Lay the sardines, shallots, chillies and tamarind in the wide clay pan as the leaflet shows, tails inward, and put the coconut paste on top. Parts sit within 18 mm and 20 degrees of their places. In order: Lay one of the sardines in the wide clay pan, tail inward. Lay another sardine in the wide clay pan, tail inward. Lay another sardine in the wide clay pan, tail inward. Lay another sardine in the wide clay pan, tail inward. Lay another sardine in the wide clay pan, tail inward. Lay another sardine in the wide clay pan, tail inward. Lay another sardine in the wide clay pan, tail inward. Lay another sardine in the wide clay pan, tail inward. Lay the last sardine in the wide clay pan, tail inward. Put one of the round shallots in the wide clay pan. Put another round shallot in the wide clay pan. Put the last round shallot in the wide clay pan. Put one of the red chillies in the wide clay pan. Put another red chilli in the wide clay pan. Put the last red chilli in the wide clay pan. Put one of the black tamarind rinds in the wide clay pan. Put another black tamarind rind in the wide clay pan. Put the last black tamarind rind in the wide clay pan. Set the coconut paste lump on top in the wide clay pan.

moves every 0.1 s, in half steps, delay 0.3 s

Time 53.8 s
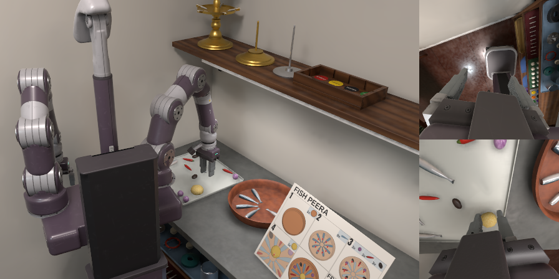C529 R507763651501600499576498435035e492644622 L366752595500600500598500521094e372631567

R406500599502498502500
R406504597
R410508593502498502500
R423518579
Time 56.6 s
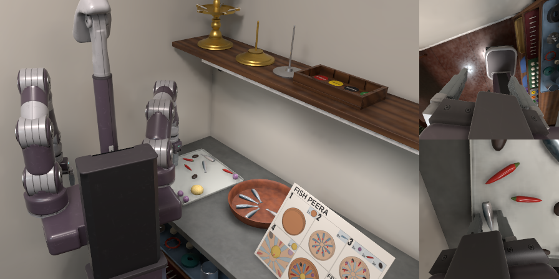C529 R467781693500600500578500437035e465669649 L366752595500600500598500521094e372631567

hold
hold
hold
hold
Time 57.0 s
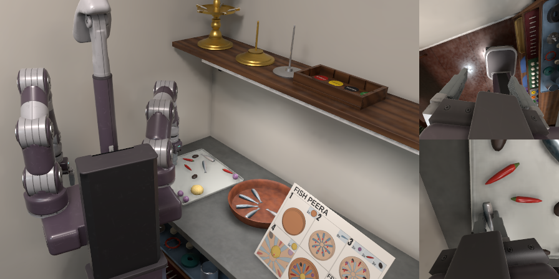C529 R467781693500600500578500437019e465669649 L366752595500600500598500521094e372631567

R498478498
R503456494
R521430485500502500500
R545420471500504500500
R574432453500506500500
R598456441498508500500
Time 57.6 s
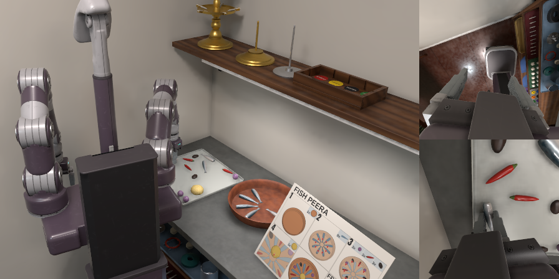C529 R467777693500600500578500437019e465666648 L366752595500600500598500521094e372631567

R610478432498510500500
R614492431498512498500
R614498431498514498500
R612500431498514500500
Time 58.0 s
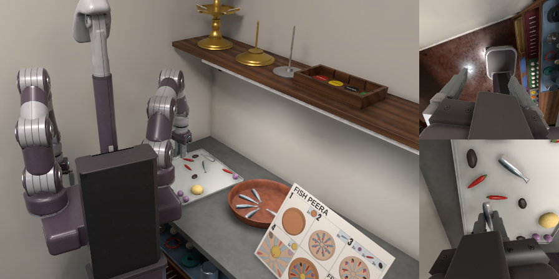C529 R481764685500600501575501434019e474654640 L366752594500600500598500521094e372631567

R612498431500514500500
R614498429500514498500
R614498429498516498500
R614498431498516498500
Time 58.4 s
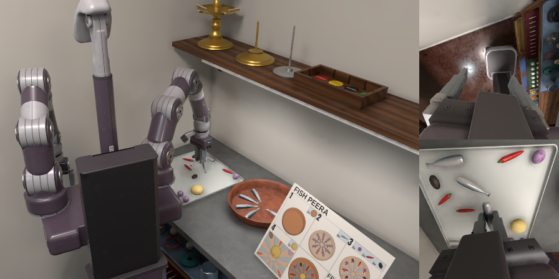C529 R504763671499600500569501428019e487651632 L366752595500600500598500521094e372631567

R614498431498514498500
R614498431500514498500
R614500431500514498500
R614500431498514498500
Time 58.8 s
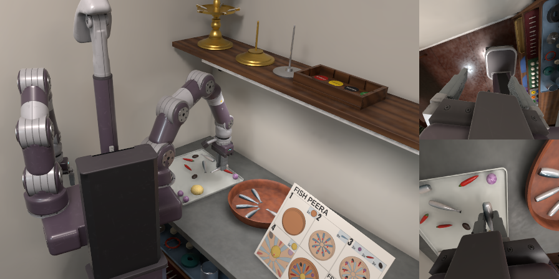C529 R528763657499600500561501421019e501651624 L366752595500600500598500521094e372631567

R614498431498514498500
R614498431498512498500
R614502431500512498500
R608508434500510498500
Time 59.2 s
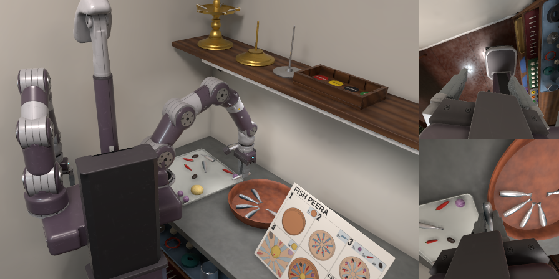C529 R551763644500600501553501415019e514654616 L366752594500600500598500521094e372631567

R592514444500508498500
R576518453498506498500
R549522469
R527524482
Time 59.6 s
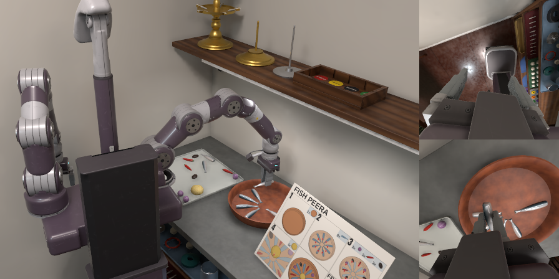C529 R574764630499600501546501411019e526662607 L366752594500600500598500521094e372631567

R509516493
hold
hold
hold
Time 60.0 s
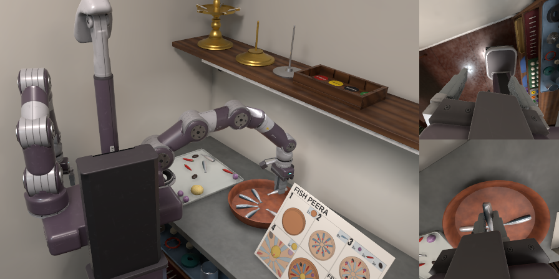C529 R586768623500600500543500410019e532671604 L366752594500600500598500521094e372631567

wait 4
R498498502
hold
hold
hold
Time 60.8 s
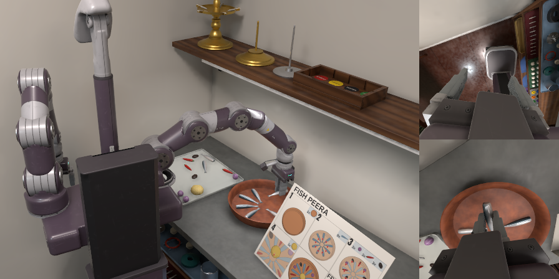C529 R586769623500600500543500410019e533672603 L366752594500600500598500521094e372631567

R500510498
R501522496500498500500
R501532496500496502500
R500534498
R498532500
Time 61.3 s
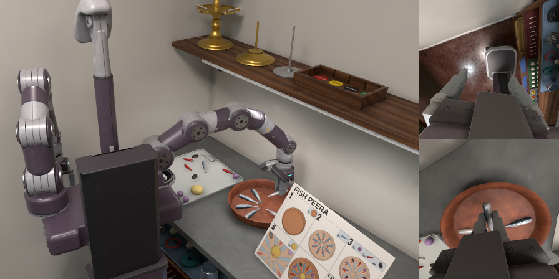C529 R586770623500600500543500410019e533673604 L366752594500600500598500521094e372631567

R498526500
R498516500
R498508498500500498509
R498502498
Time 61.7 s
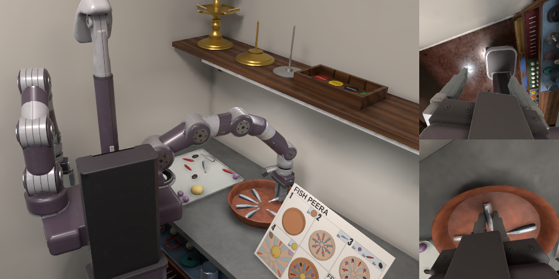C529 R587777623499600500545500411019e535678604 L366752594500600500598500521094e372631567

hold
hold
hold
hold
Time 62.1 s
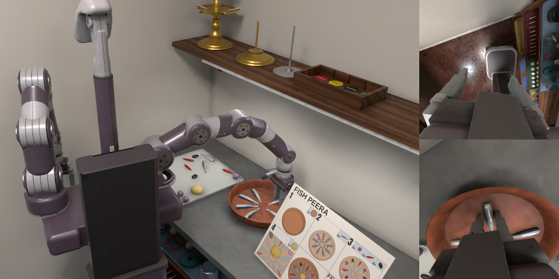C529 R587780623500600500545500411028e535680604 L366752594500600500598500521094e372631567

R498480500
R495458503502498500500
R479434515502492500500
R459424532500486500507
R433436552500476500500
R412458569500468500500
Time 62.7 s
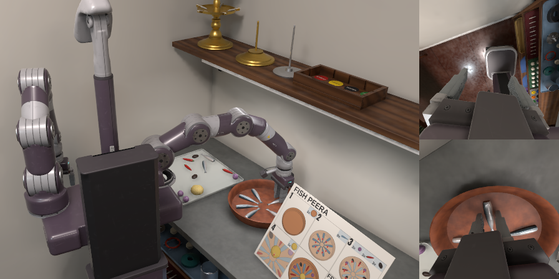C529 R587776623500600500545500411028e534677604 L366752594500600500598500521094e372631567

R403478578500460502500
R400490582500456502500
R400496582500452502500
R400498582500448500500
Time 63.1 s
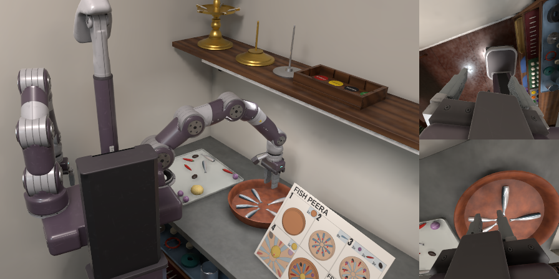C529 R574764633501600501559500419035e526663609 L366752594500600500598500521094e372631567

R398498581500446500500
R399498579500448502500
R400498582502448502500
R400500582502448502500
